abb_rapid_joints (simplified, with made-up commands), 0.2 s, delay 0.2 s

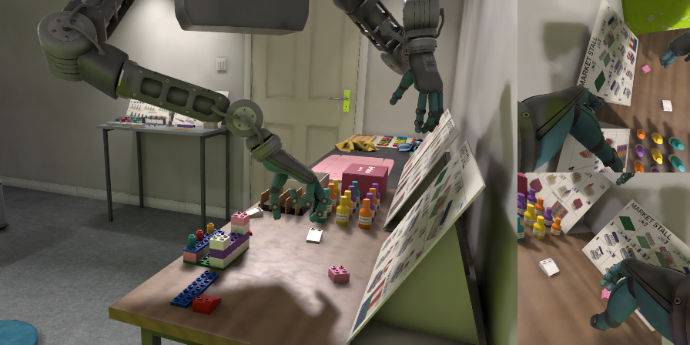R joints 38 36 -87 100 38 -36 6, 371 -6 115, 1 0 -100, 38 92 0, 57, tips 15 10 124, 24 83 125, 6 82 125, -10 40 65. L joints -18 53 2 139 47 -97 36, 302 305 308, -46 0 -89, -89 0 46, 96, tips 15 12 123, 21 -106 124, 4 -106 125, -13 -107 122. Torso joints 563. Base. Camera 1121 -364 390, -91 34 -22, 34 94 2
T_ROB_R: MoveAbsJ [38.2,35.5,-86.6,100.2,38.2,-35.5,6.1], v10, fine, tool0;
T_ROB_R: g_MoveTo 56.9;
T_ROB_R: Set_thumb [14.9,10.5,124.3];
T_ROB_R: Set_index [23.7,82.5,124.9];
T_ROB_R: Set_middle [6.2,82.3,124.9];
T_ROB_R: Set_ring [-9.8,39.9,65.3];
T_ROB_L: MoveAbsJ [-18.3,52.7,2.4,138.7,46.6,-96.6,35.7], v10, fine, tool0;
T_ROB_L: g_MoveTo 96.0;
T_ROB_L: Set_thumb [15.1,12.0,123.1];
T_ROB_L: Set_index [21.1,-105.7,124.2];
T_ROB_L: Set_middle [4.0,-106.2,125.3];
T_ROB_L: Set_ring [-12.6,-106.9,121.5];
Set_torso [562.9];
Set_base [0.0,0.0,0.0];

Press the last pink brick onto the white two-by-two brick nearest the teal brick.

T_ROB_R: MoveAbsJ [49.7,18.4,-93.5,72.5,77.0,-30.8,-33.2], v600, fine, tool0;
T_ROB_R: Set_thumb [14.9,10.8,124.2];
T_ROB_R: Set_index [23.7,83.2,124.8];
T_ROB_R: Set_middle [6.2,83.0,124.7];
T_ROB_R: Set_ring [-9.8,39.9,65.9];
T_ROB_L: MoveAbsJ [-18.7,52.7,2.7,138.8,46.6,-96.5,35.7], v10, fine, tool0;
Set_base [0.0,0.1,0.0];
